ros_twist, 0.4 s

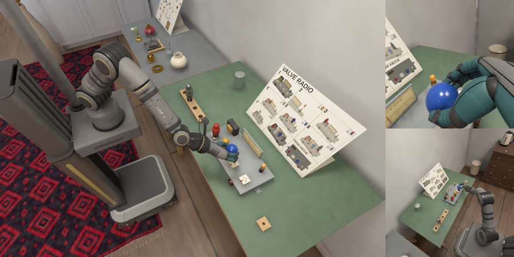R 486 -397 164, 75 14 -64, 18 -98 -1, 39, tips 13 13 104, 20 63 105, 5 65 105. Base. Camera 220 -697 835, 21 55 -81, 91 -42 -5

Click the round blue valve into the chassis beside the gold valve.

twist: {linear: {x: 0.019, y: -0.016, z: -0.023}, angular: {x: 0.00, y: 0.00, z: 0.04}}
gripper: {position: 0.024}
thumb: {thumb_x: -0.001, thumb_y: -0.008, thumb_z: 0.002}
index: {index_x: 0.000, index_y: 0.003, index_z: 0.001}
middle: {middle_x: 0.000, middle_y: 0.006, middle_z: 0.003}
cmd_vel: {linear: {x: 0.000, y: 0.000}, angular: {z: 0.000}}
